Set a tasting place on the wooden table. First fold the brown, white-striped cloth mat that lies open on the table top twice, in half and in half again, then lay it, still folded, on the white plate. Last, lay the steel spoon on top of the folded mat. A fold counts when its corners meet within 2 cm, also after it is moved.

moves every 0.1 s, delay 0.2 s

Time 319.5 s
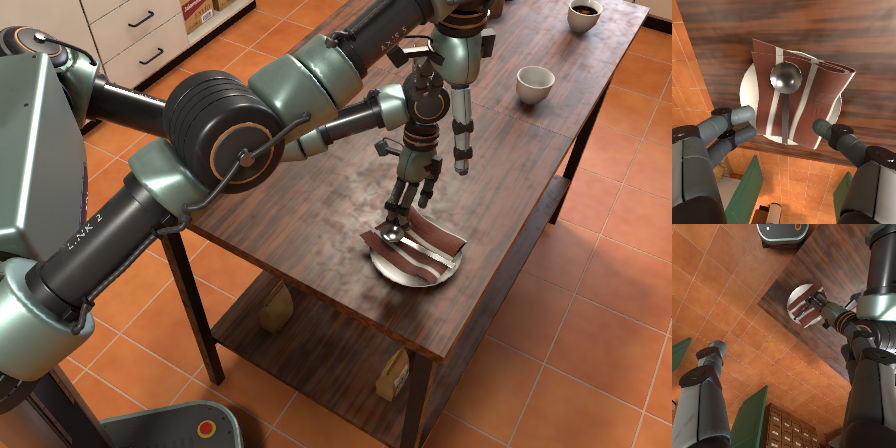C549 R531633411500600500478500598126t500425646i512574647m488574647e468599369 L530712444497598478557520580060t500539638i512462639m488462638e454671447

L494489535
L495491527
L496494515
L497496506
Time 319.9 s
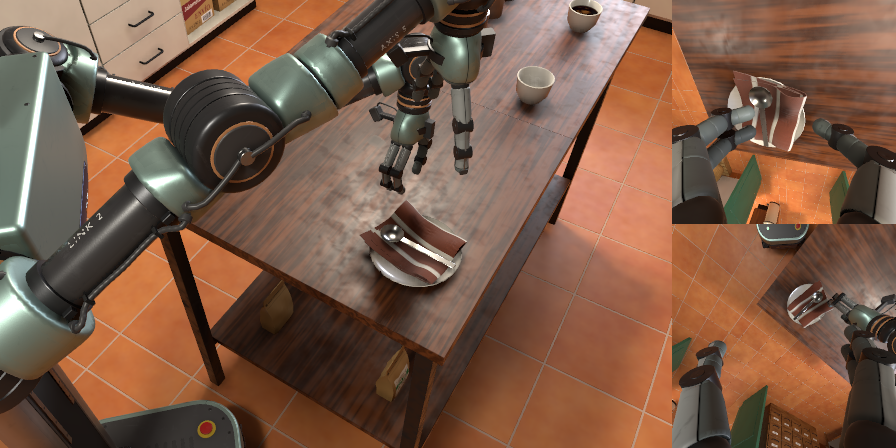C549 R531633412500600500478500598126t500425646i512574647m488574647e468599369 L528706462497597478557520580060t500539638i512462639m488462638e453668459

hold
hold
L499499499
hold
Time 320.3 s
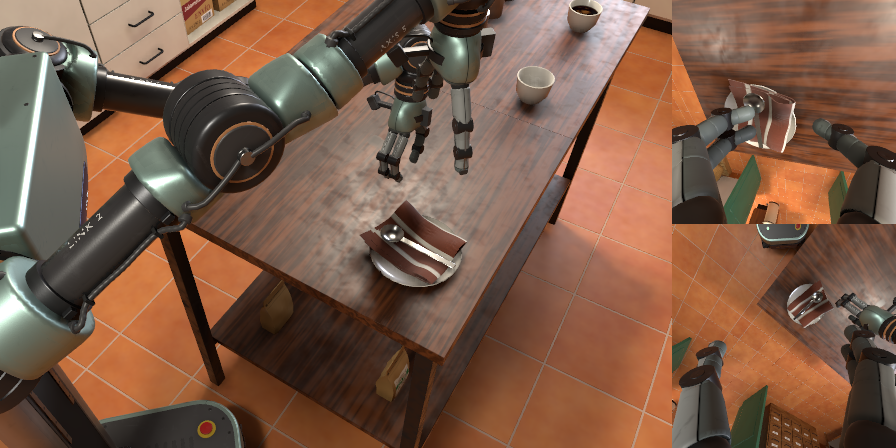C549 R531633412500600500478500598126t500425646i512574647m488574647e468599369 L527705465497597478557520580060t500539638i512462639m488462638e453668460

hold
hold
hold
hold
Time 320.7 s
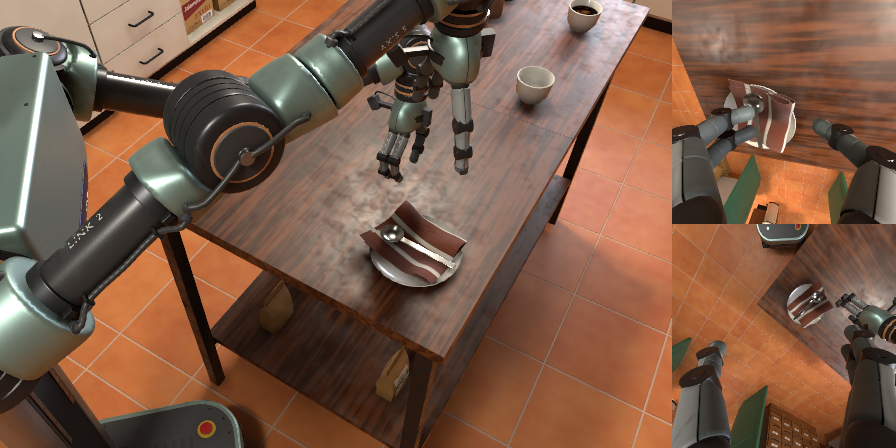C549 R531633412500600500478500598126t500425646i512574647m488574647e468599369 L527705465497597478557520580060t500539638i512462639m488462638e453668460

hold
hold
hold
hold
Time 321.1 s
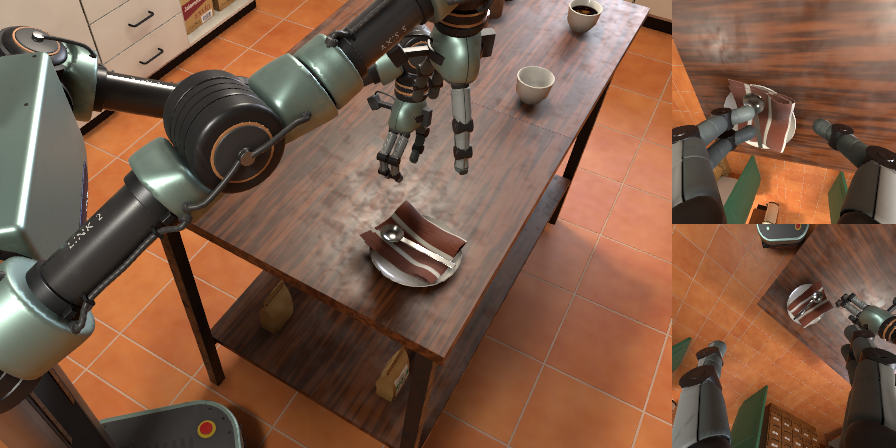C549 R531633412500600500478500598126t500425646i512574647m488574647e468599369 L527705465497597478557520580060t500539638i512462639m488462638e453668460

done
